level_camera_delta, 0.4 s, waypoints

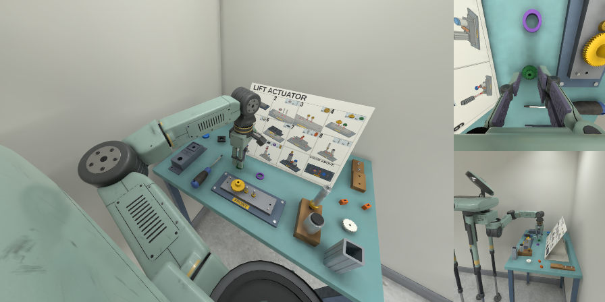R 55 442 426, 1 100 0, -54 0 -84, 33. Base. Camera 486, 0 68 73, 100 0 0

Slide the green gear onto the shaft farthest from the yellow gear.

R500517500500500501500 B500500500
